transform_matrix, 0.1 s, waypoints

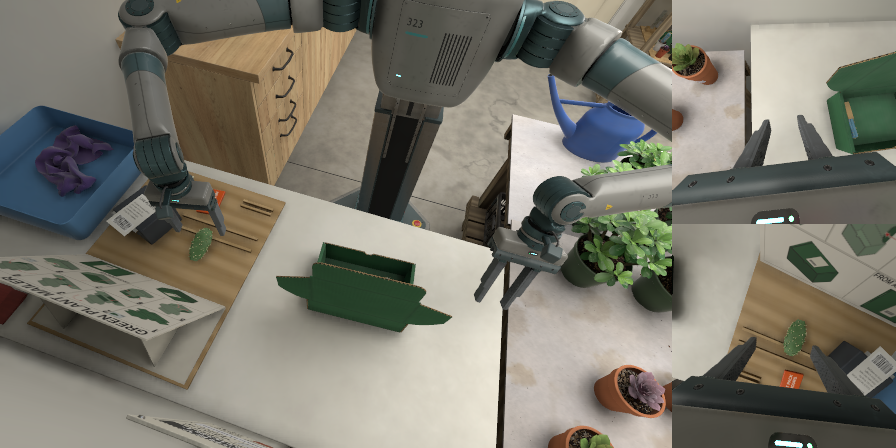R 560 -473 125, 0 1 -100, 16 -99 -1, 101. L 588 243 170, 42 -8 -90, 0 -100 9, 50. Base. Camera 923 -77 875, -52 -7 -85, -22 97 5
right matrix: 0.988 0.156 -0.003 0.560 0.156 -0.988 0.009 -0.473 -0.002 -0.009 -1.000 0.125; gripper: 0.101
left matrix: 0.907 -0.004 0.422 0.588 0.032 -0.996 -0.080 0.243 0.421 0.086 -0.903 0.170; gripper: 0.050
base: 0.000 0.000 0.000

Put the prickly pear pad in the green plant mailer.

right matrix: 0.985 0.173 0.000 0.561 0.173 -0.985 0.001 -0.510 0.000 -0.001 -1.000 0.079
left matrix: 0.905 -0.005 0.425 0.589 0.033 -0.996 -0.081 0.242 0.424 0.087 -0.902 0.170
base: 0.000 0.001 0.001
